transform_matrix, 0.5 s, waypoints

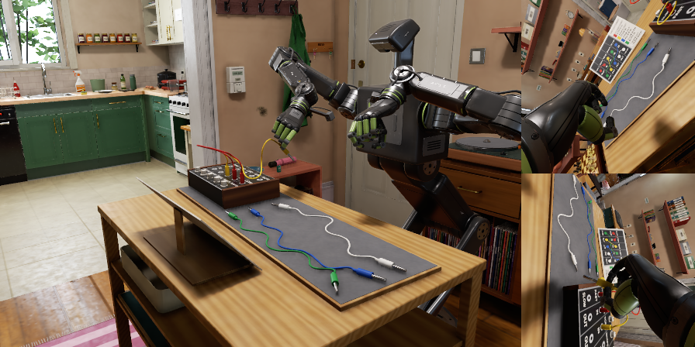R 485 -49 164, 50 -16 -85, 56 81 18, 2, tips 17 34 106, 19 56 108, 6 45 62, -10 43 56, -22 41 51. L 396 238 201, 21 27 -94, -97 16 -17, 13, tips 17 -27 107, 17 -67 108, 6 -44 74, -10 -40 66, -21 -39 60. Base. Camera 1173 1041 450, -47 -84 -27, -87 50 -3
right matrix: -0.662 0.562 0.496 0.485 0.569 0.807 -0.155 -0.049 -0.487 0.179 -0.855 0.164; gripper: 0.002; thumb: 0.017 0.034 0.106; index: 0.019 0.056 0.108; middle: 0.006 0.045 0.062; ring: -0.010 0.043 0.056; little: -0.022 0.041 0.051
left matrix: -0.101 -0.973 0.208 0.396 -0.950 0.156 0.269 0.238 -0.294 -0.170 -0.940 0.201; gripper: 0.013; thumb: 0.017 -0.027 0.107; index: 0.017 -0.067 0.108; middle: 0.006 -0.044 0.074; ring: -0.010 -0.040 0.066; little: -0.021 -0.039 0.060
base: 0.000 0.000 0.000

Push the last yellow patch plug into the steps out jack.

right matrix: -0.577 0.398 0.713 0.494 0.344 0.911 -0.230 -0.134 -0.741 0.112 -0.663 0.156; gripper: 0.000; thumb: 0.019 0.046 0.100; index: 0.021 0.044 0.101; little: -0.021 0.041 0.051
left matrix: -0.101 -0.973 0.208 0.395 -0.950 0.156 0.270 0.237 -0.295 -0.170 -0.940 0.202; middle: 0.006 -0.043 0.075
